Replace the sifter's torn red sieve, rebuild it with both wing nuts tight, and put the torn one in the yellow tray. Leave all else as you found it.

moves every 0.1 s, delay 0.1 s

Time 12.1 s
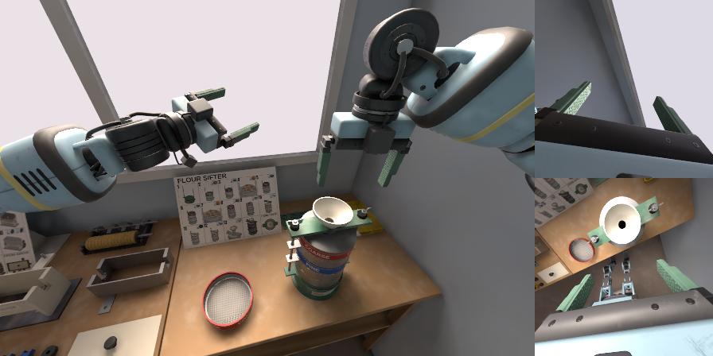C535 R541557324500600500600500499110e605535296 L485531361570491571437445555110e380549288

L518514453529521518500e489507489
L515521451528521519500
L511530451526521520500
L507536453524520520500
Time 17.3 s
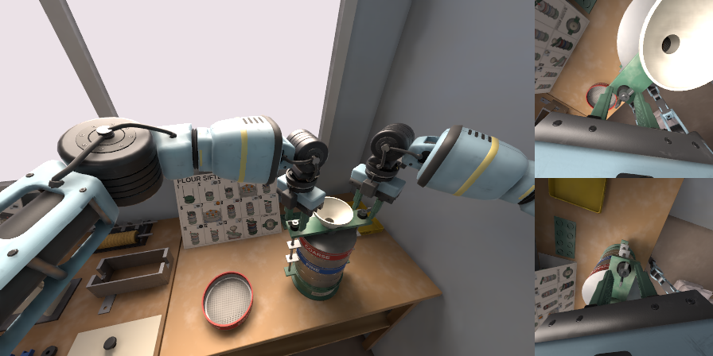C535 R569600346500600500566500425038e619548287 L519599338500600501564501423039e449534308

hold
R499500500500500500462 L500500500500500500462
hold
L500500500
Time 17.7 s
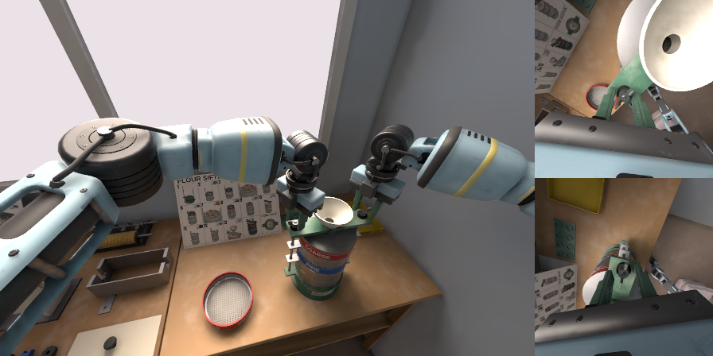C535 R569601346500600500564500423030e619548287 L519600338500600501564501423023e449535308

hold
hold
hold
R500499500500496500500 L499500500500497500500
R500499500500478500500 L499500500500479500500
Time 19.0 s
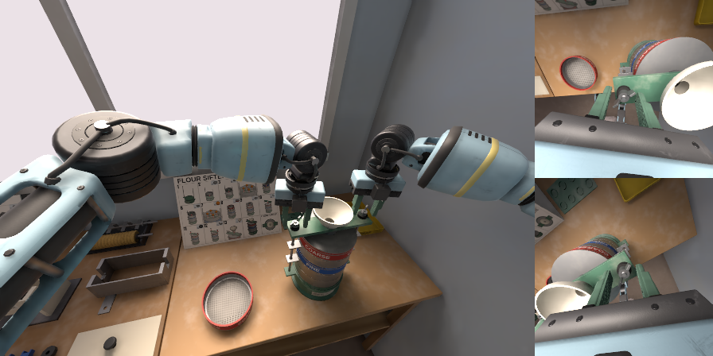C535 R569601346500600500599500489042e619548287 L519600338500600500599500489042e449532307

R512499480500498500500 L488499521
R520499483500498500500 L482499517500501500500
R524500494500498500500 L477499507
R521500509500497500500 L478499493501502500500
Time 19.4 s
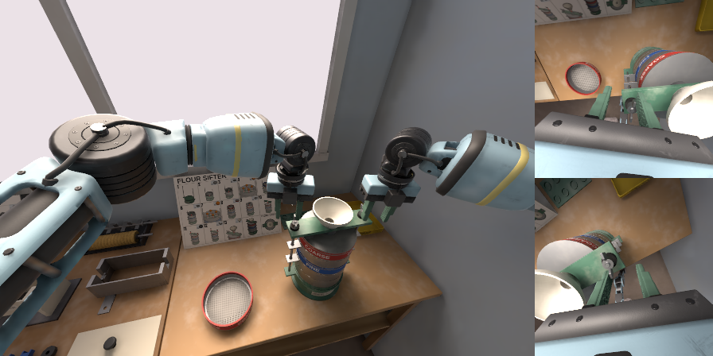C535 R575600340500600500600500492043e624548282 L513599344500600500599500488043e447533308

R515500521500497500500 L483500482e478488498
R504499528500497499500 L494500475
R495499528500498499500 L504500473499501501500
R484500519500498500500 L515500480499502500500
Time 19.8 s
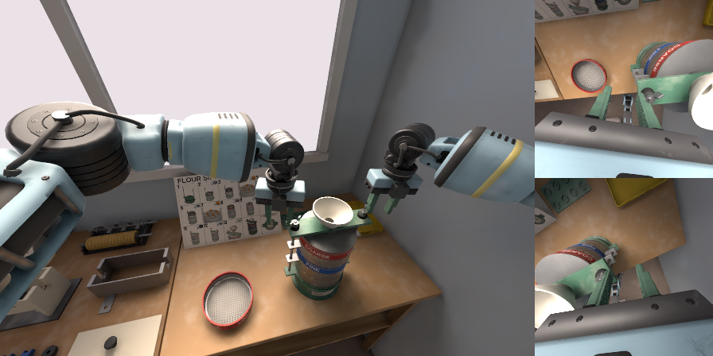C535 R580600349500600500600500497042e623549283 L508599337500600501599500487042e438529308

R477500506501498500500 L522500492
R479500491501497500500 L522500507500502500500
R485500479500497500500 L518500518
R497500473500498500500 L508499526500501500500
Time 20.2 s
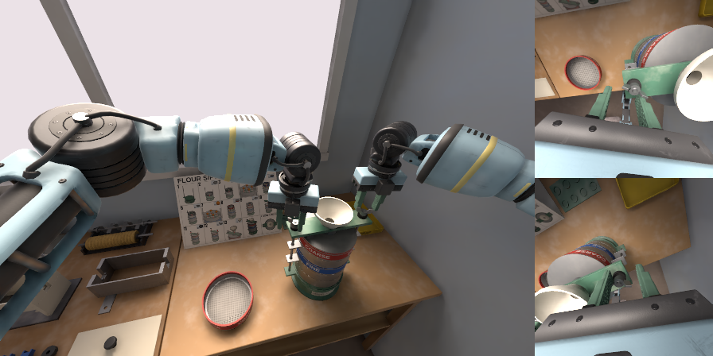C535 R573600350500600500600500500042e618549288 L515600334500600501599500484042e444530307

R507500474500498500500e518497483 L499499527500501499500
R518500484500497500500 L487500520
R523499497499497500500 L478500509500501500500
R519499512499497500500 L477499495
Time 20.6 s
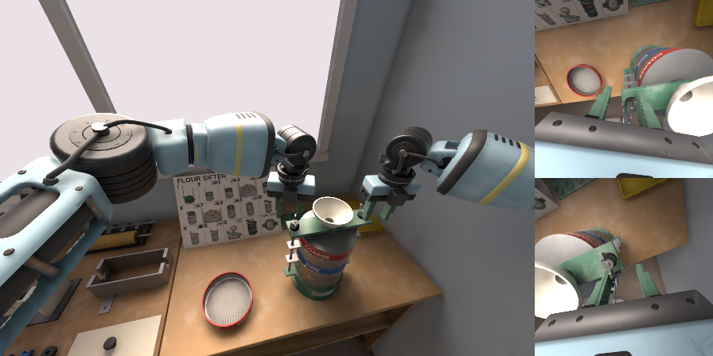C535 R575600341500600501600500504043e624548282 L514599344500600500599500483043e447533308

R512499523500497500500 L482499483501501500500
R501500528500498500500 L492500475
R491500527500498500500 L501501473500502501500
R481500516501497500500 L513500480
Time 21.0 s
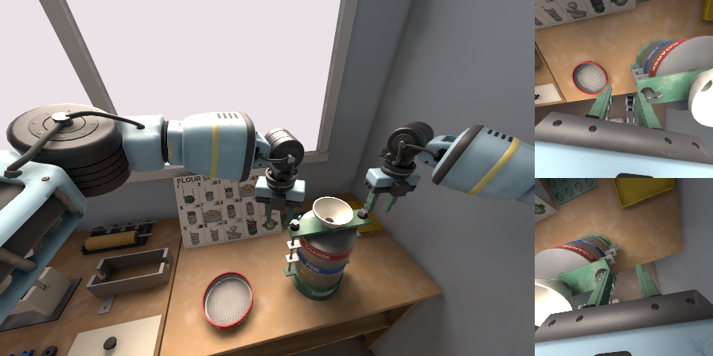C535 R580600350500600499600500508042e622548284 L508599337500600501598500481042e438530308

R476500502501497500500 L522499491499501500500
R480500488501497500500 L523499505499501499500
R489500478500498500500 L519500516499502499500
R501500473500498500500 L509500525
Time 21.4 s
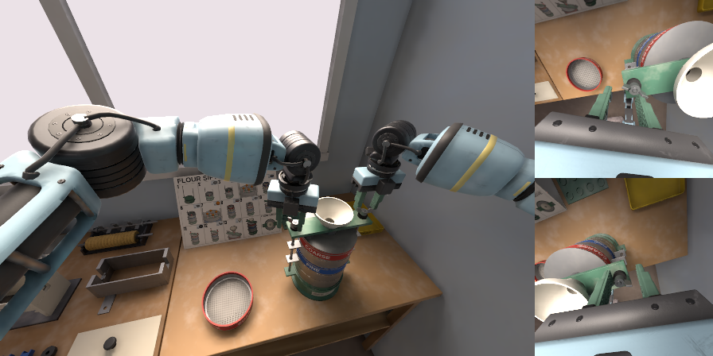C535 R572600349500600500599500513042e618548288 L515599335500600500598500479042e444530307

R510500475500497500500 L500500528501501500500
R519500486499497500500 L488499521501501500500
R523500500499497500500 L479500510
R518500514499497500500 L477500496500501500500
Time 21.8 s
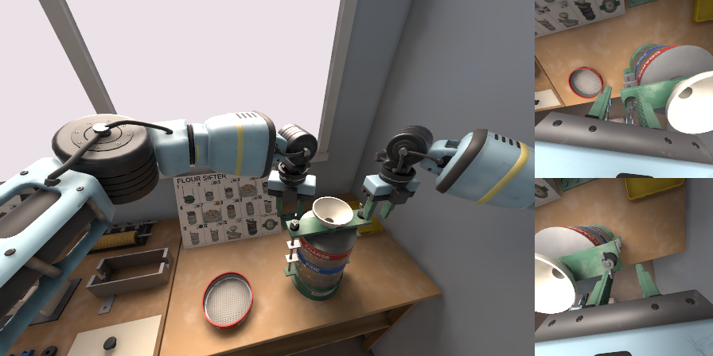C535 R576599342500600500599500517043e624549282 L514599344500600500597500477043e447533308

R510499525500498500500e490496510 L481500484
R498499528500498500500 L490500475500501500500
R488499526501497499500 L499500473500502501500
R479500514501497499500 L512500478
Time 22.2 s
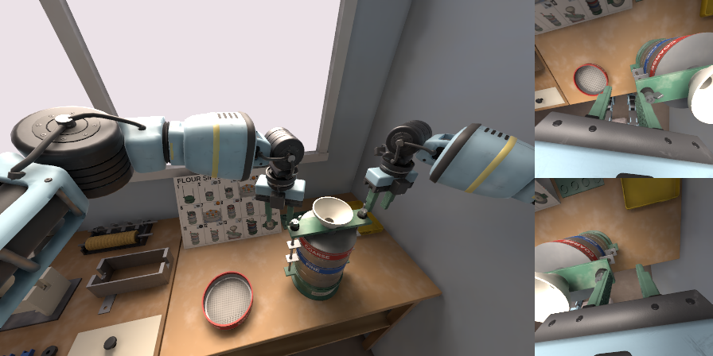C535 R579599351500600499598500520042e621548285 L508599338500600501597500476042e438531308

R476500500501498500500 L521500490499502500500e519497499
R482500486501498501500 L523499504e523502499
R491500476500497500500 L520499515
R504499473500497500500 L511499525500501499500
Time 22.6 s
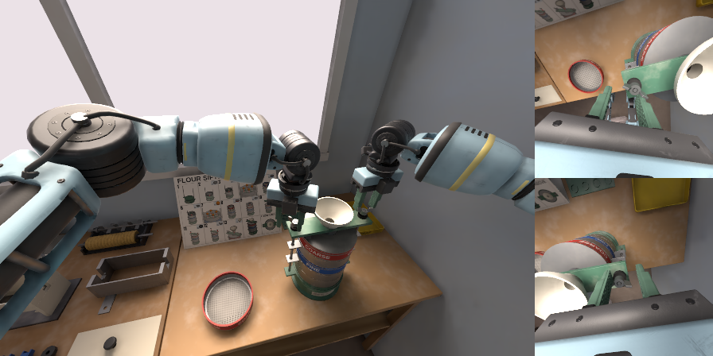C535 R571599350500600500597500524042e617548289 L515599335500600500597500474042e444530307

R513500476499497500500 L501500528
R521501489499498500500 L489500522501501500500
R523500504500497500500 L480500511
R517500517500497500500 L477500497501501500500
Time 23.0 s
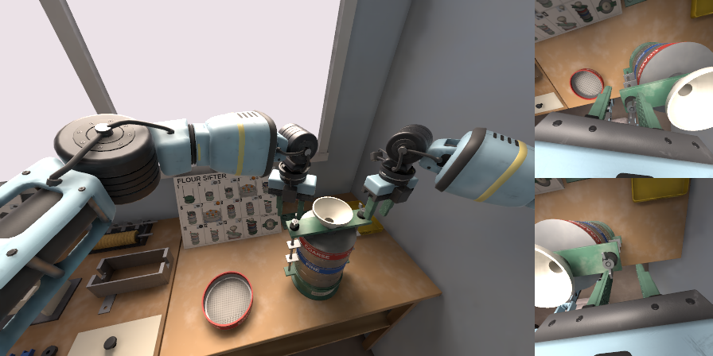C535 R577599343500600500596500528043e624548283 L514599345500600500596500472043e448533308

R506500525500497500500 L480500485500501500500
R493499527 L489500476500502500500
R485499524500498500500 L497500473
R478499512501497500500 L511500478
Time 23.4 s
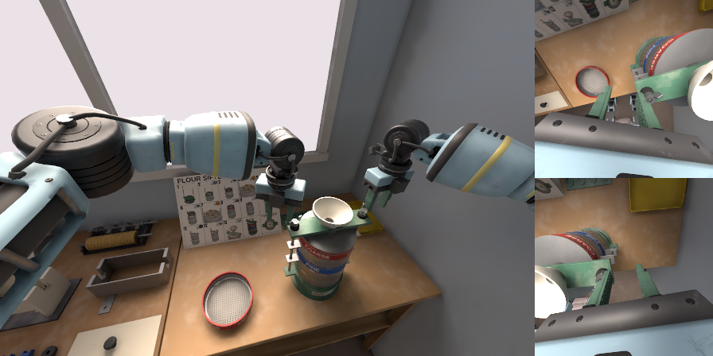C535 R578599352500600500595500532042e620548286 L508599338500600501596500471042e439531308

R476500497501497499500 L520499489499501500500
R484500483501497500500 L523499502499502500500
R494500476500498500500 L522500512
R497500482 L516501513
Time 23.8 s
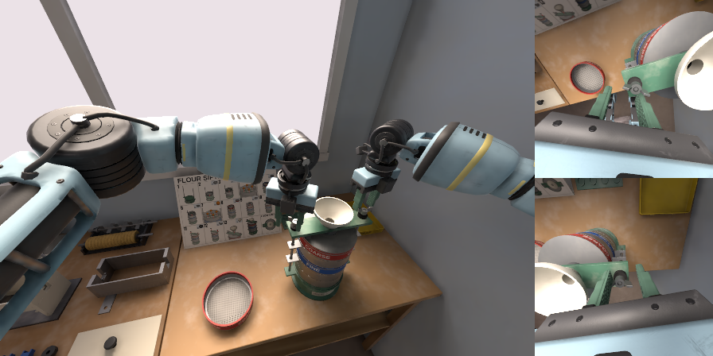C535 R571599351500600500593500536042e617548289 L514598334500600500595500469042e443530307

R496501493 L510502505
R496502498 L504501501
L501500500
hold
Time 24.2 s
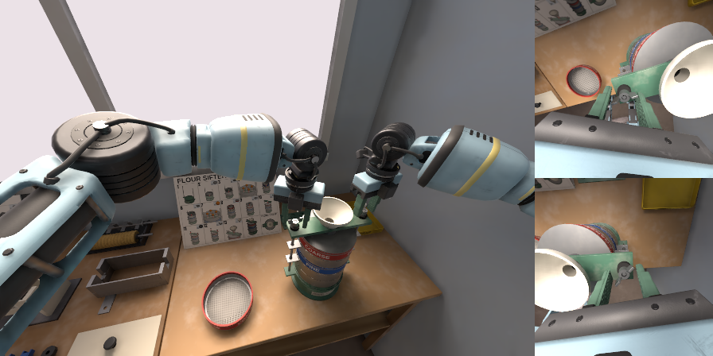C535 R569600346500600500593500537042e619549287 L518599338500600500595500469042e449532307

R500499500500500500460 L501500500500501500460
R500500501500499500460 L500500500500501500460
R500500501500499500463 L500500500500500500463
R500500500500500500500e500496500
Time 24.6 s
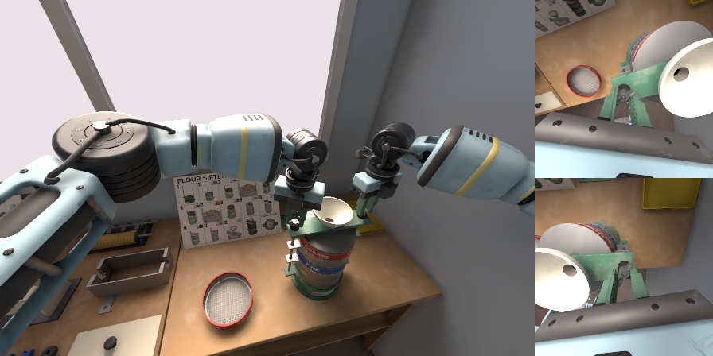C535 R569600346500600500593500537017e619549287 L519599338500600500595500468017e449532307

hold
hold
hold
R499498500 L500498500
R499497500 L500497500
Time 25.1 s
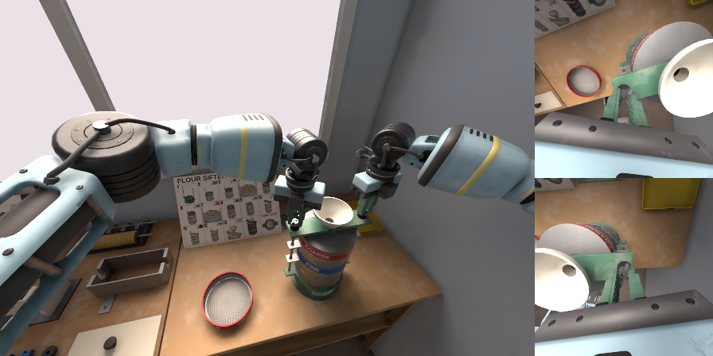C535 R569599346500600500593499537016e619548287 L519599338500600500595500468016e449532307

hold
L499499500
hold
hold
R500490499 L500491499
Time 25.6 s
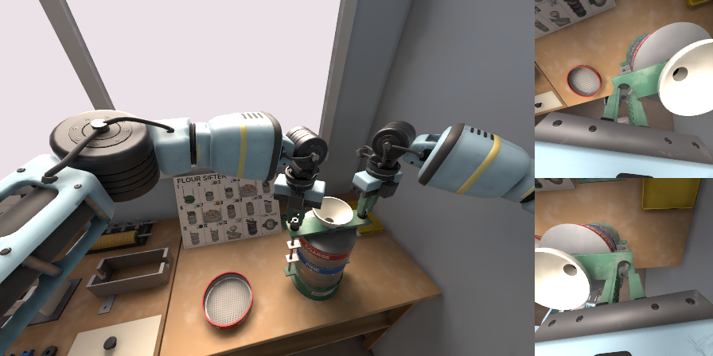C535 R569599346500600500593500537016e619547287 L519598338500600500595500468016e449532307

R501483497 L499484497
R505488488 L493489487
R511503478 L487502475
R516516469 L483515466
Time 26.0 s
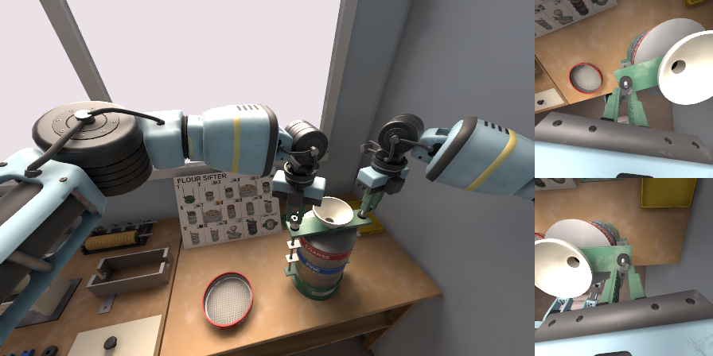C535 R571595343500600500593500537016e620546286 L517594334500600500595500469016e447529307

R518527464 L481525462e476497500
R517536465 L479534462
R515541470 L480537466
R511547478 L482542471
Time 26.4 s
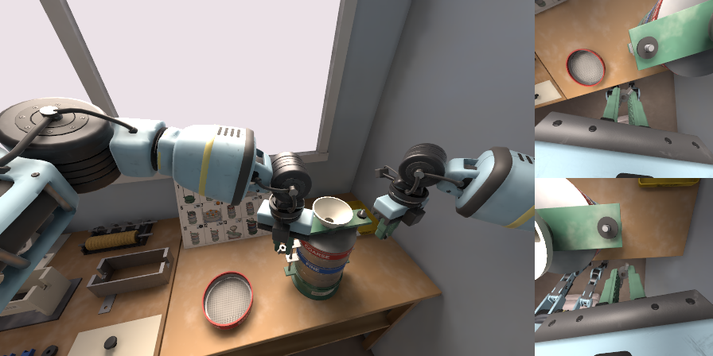C535 R578607329500600501593500537016e630550275 L508606319500600501595500468016e436528307

R507550485 L485546476
R503552491 L490550482
R501552496e498515502 L493553488
R499553500 L497554493
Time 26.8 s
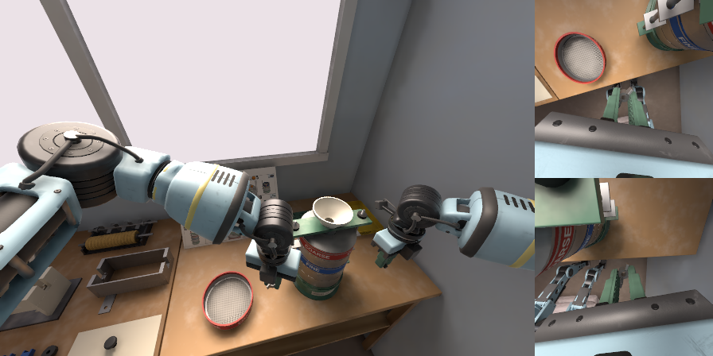C535 R580626323500600500593500537016e634558269 L503623310500600500595500468016e433536309

R498553501 L501554496e514532503
R499553499 L504553497501500500500e517532501
R502553496 L506554496e517535499
R504553492 L506554494e517538498
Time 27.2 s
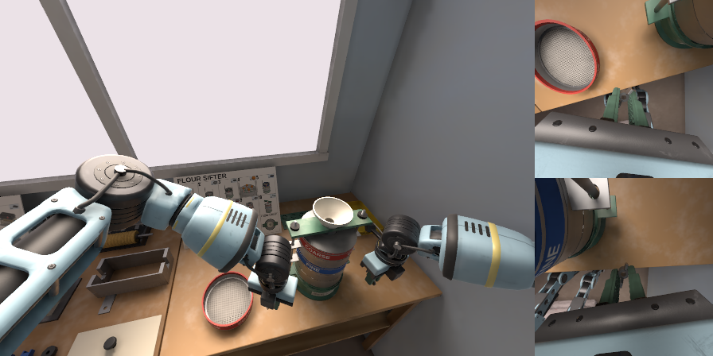C535 R580648322500600500593500537016e631566271 L503646307500600500595500468016e438550310

R505548491 L506550494e515536496
R504539492 L504542494e512530495
R502528495 L502531496
R501519497 L501521499
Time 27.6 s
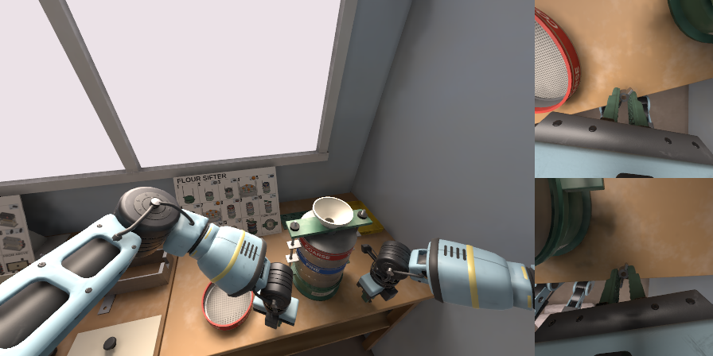C535 R582670318500600500593500537016e628574272 L505669304500600500595500468016e445565309

R500515498 L501515499e499516497
R500507500 L500507500e497511498
R500503500
L500501500
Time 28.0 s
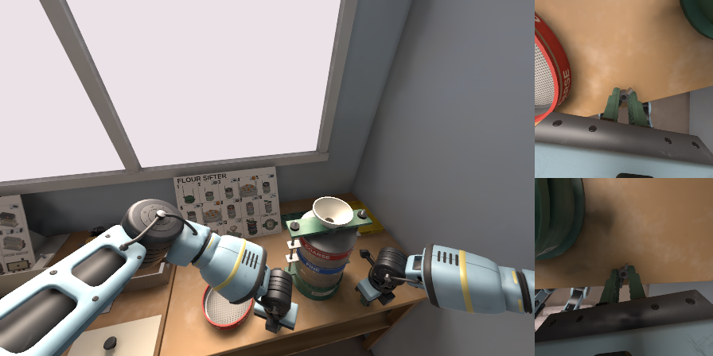C535 R582675318500600500593500537016e627577272 L505674304500600500595500468016e446572307

hold
R500500500
hold
hold
hold
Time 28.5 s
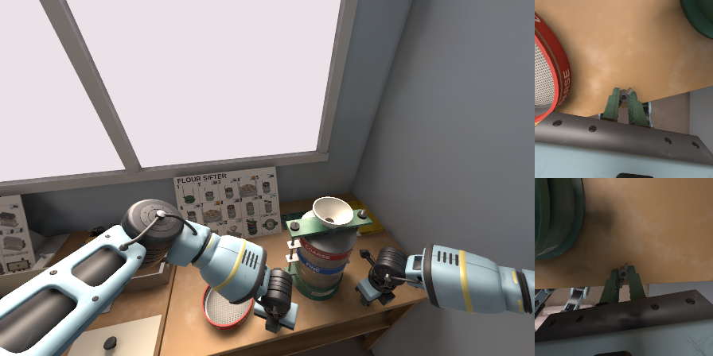C535 R582675318500600500593500537016e627577272 L505674304500600500595500468016e445572307

R500500501500500500526 L500501500500500500526
hold
hold
R500500500
R500499500 L500499500
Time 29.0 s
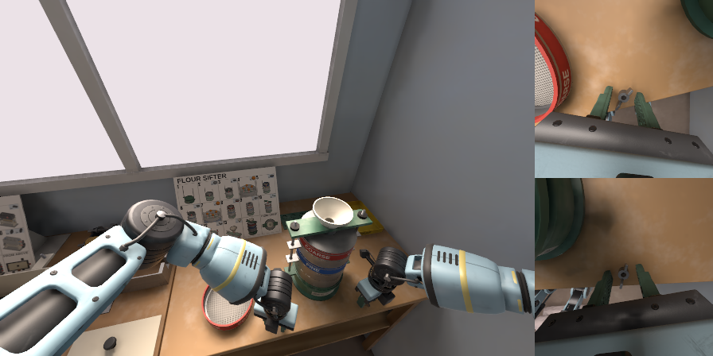C535 R582675318500600500593500537042e627577272 L505675304500600500595500468042e445572307

R500492499 L500491500
R500481499 L500479501
R500467501500504500500 L497466504500502500500
R499456503500509501500 L493457505500504500500
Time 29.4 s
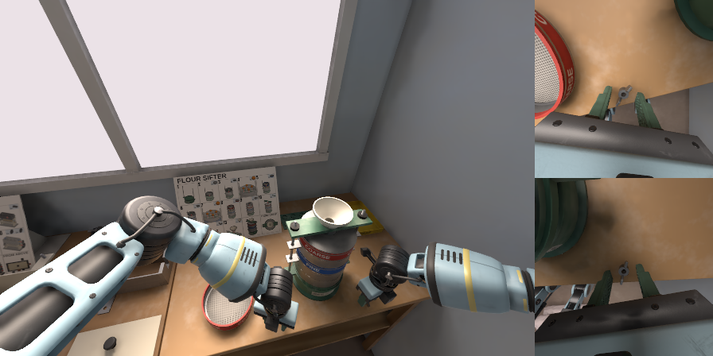C535 R582671318500600500593500537042e628575271 L505670304500600501595500468042e444569308

R499450504500512501500 L489451506500505500500
R498449504499512500500 L487449506499505500500e480461503
R498448505499512500500 L488449505499505500500e482461501
R498447507499512500500 L491448505500506500500
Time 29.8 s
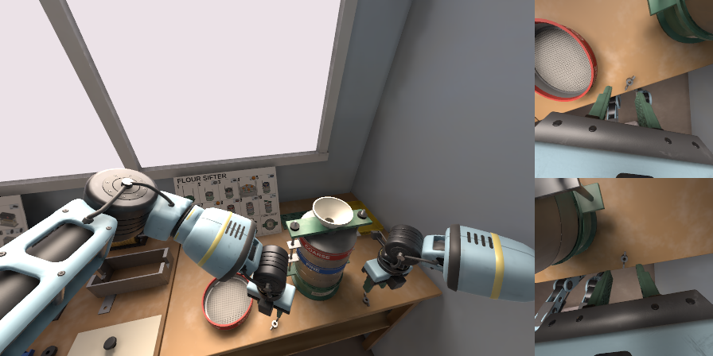C535 R581651320500600500597500522042e632567269 L501650307500600500593500462042e437554310

R499449507499511500500 L496449505499506501500
R499448509500511500500 L502448508499506501500
R498448510500511500500e499480505 L508450513500506500500
R497448512500511500500 L513453519500506500500
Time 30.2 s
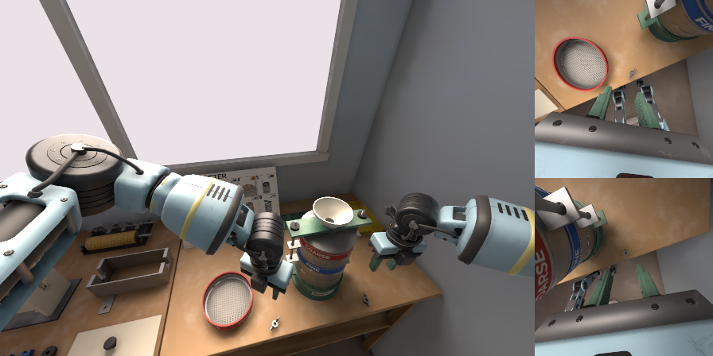C535 R581628323500600500600500505042e634559268 L500628309500600500589500454042e431539309

R497449515499511500500 L517457524499506500500
R496450517499511500500 L521460528499506500500
R493453522500511500500 L523464532500506500500
R489458527500511500500 L523467535500506500500
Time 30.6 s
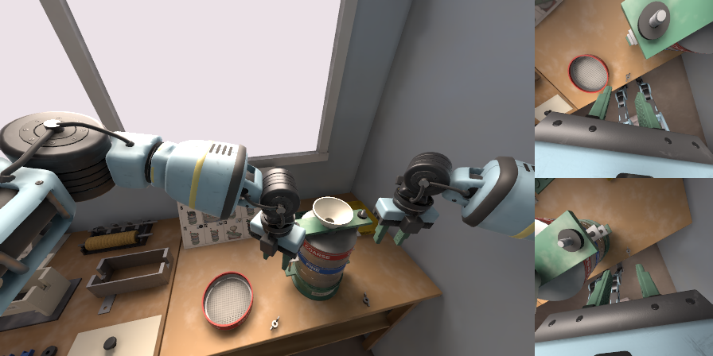C535 R580606329500600500599500489042e632552272 L507609319500600500584499447042e434532308

R483471532500510500500 L523473535500505500500
R478487534500509500500 L521479533500505500500
R481506527500508500500e477498523 L516493525
R488519516500506500500 L509506515501502500500
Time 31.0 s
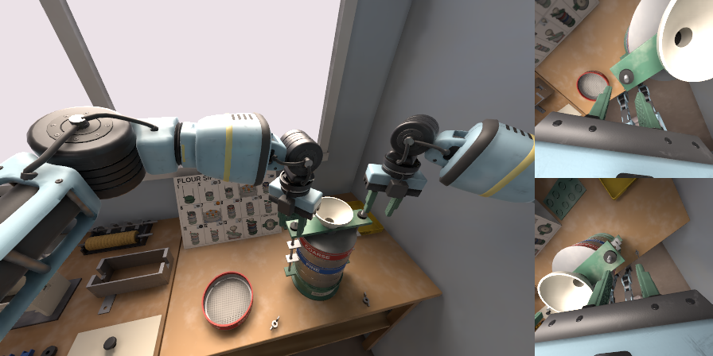C535 R573593342500600500597500474042e623547284 L516597333500600499580500440042e445531308

R494523507 L504514507
R498521501 L502517502
R500512500501500500500 L500513500
R501505500
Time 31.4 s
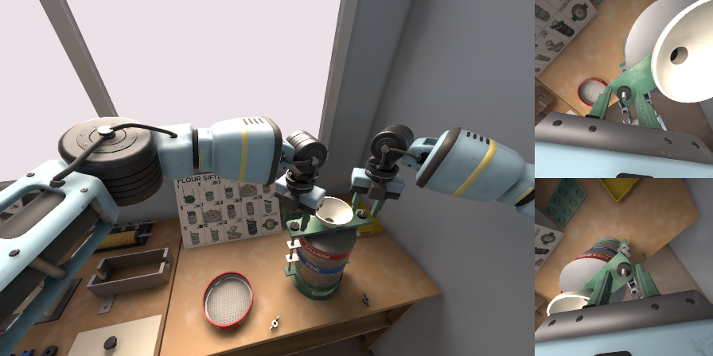C535 R569602346500600499595500469042e619550288 L519601338500600500579500438042e449535308

R500501500
R500500500500500500460 L500500500500500500460
R500500500500500500460 L500500500500500500460
R500500500500500500460 L500500500500500500460
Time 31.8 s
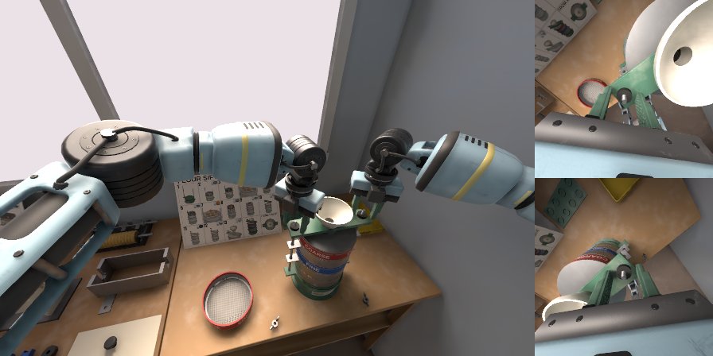C535 R570603346500600500595500469041e619550287 L519603338500600500579500438041e449535308

hold
R500499500
R500490500 L500490500
R500479499 L499479500
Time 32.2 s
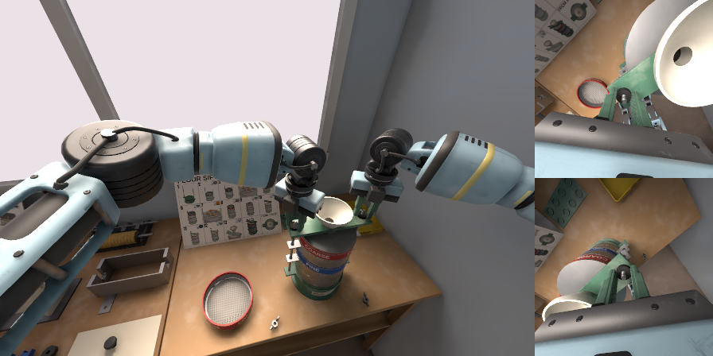C535 R570603346500600500595500469024e619550287 L519603338500600500579500438025e449535308

R502476495 L494474500500501500500
R505483489 L487478499
R511498477 L473492498499502500500
R519514465 L461511496499503500500e462498501
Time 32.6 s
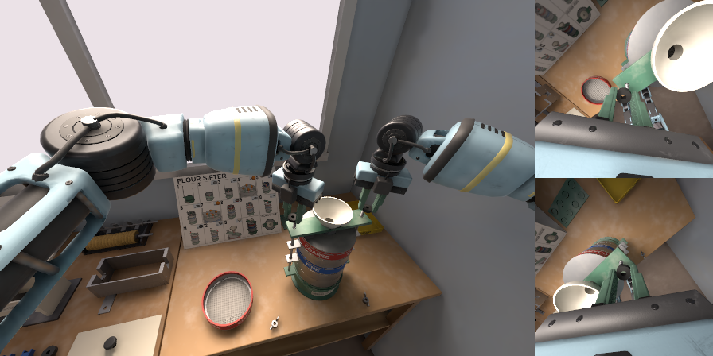C535 R570595345500600500595500469024e620547286 L517594338500600500578500438025e446530307

R524528463 L461530496500503500500
R525536467 L470541497500504500500
R524545476 L480551499499505500500
R523549486 L487553501500505500500
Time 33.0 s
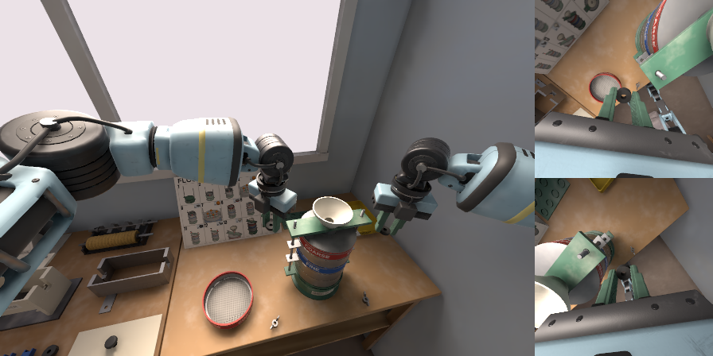C535 R580605330500600500595500469024e632552273 L501604337500600500575500434025e432533309

R520552494 L492554502500505500500
R518553500e503513494 L495555502500506500500
R515554503e499513500 L497555502500506500500
R513555505 L498556503501506500500
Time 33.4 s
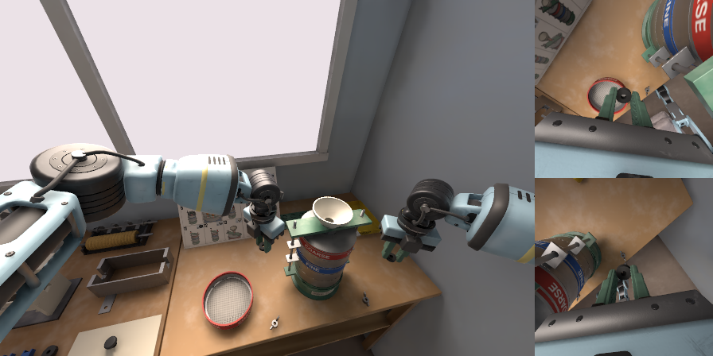C535 R587624326500600499595500469024e635558267 L497624337500600499570499429025e430546310

R511555503 L499554504501507500500
R510556501 L499556503500508500500
R509556497 L499555503500508499500e513533497
R508554494 L498553503501508499500
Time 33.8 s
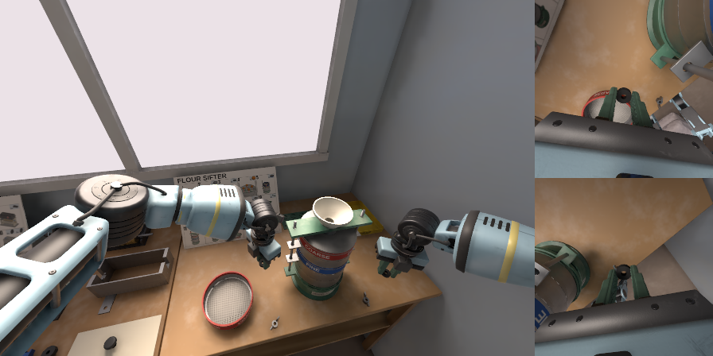C535 R593650327500600500595500469024e633566268 L496651338499600499561500421025e434561310

R506545494 L498544503501506500500
R504535495 L499534501501505500500
R501525497 L499524501
R500518498 L499517500
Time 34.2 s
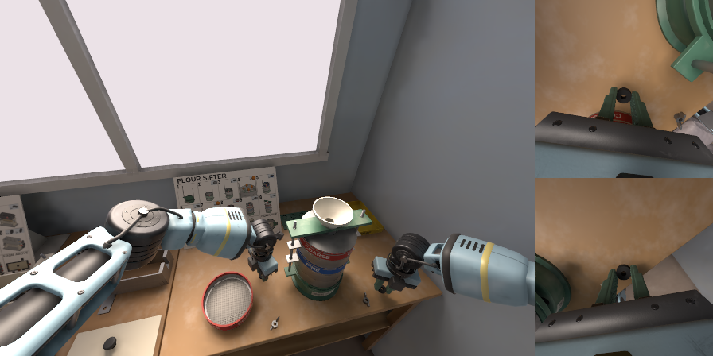C535 R596670324500600500595500469024e630574269 L495670339500600500553500415025e439573307

R500510500 L500509500
hold
hold
hold
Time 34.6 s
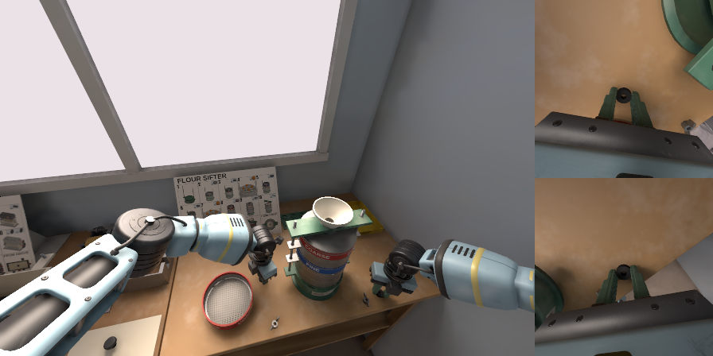C535 R596675324500600500595500469024e629576270 L495675339500600500553500415025e441576307

hold
R500500500
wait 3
R500500500500500500518 L500502500500500500518
hold
hold
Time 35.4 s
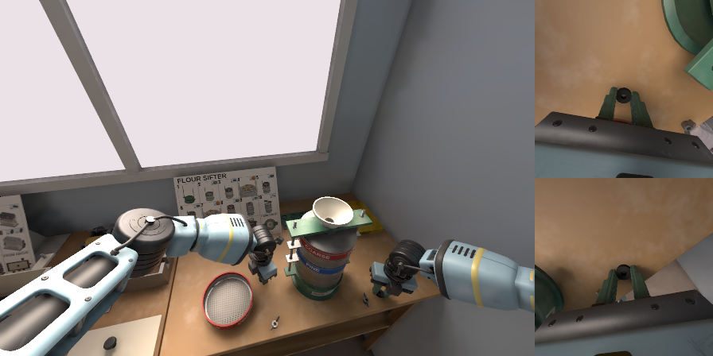C535 R596675324500600500595500469031e629576269 L495675339500600500553501415025e441576306

R500500501
L500501500
hold
R500498500 L500497499
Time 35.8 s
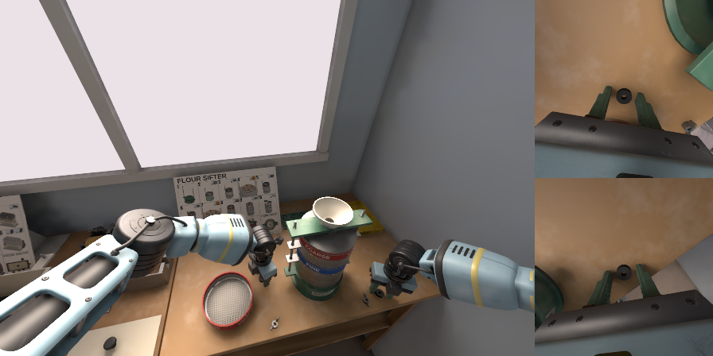C535 R596675324500600500595500469042e629576269 L495675339500600500553500415042e441577306

R500491500 L500487499500501499500
R500482500 L500474502501501498530
R500473500 L501460505502502495500
R500469499 L501452506502504493500
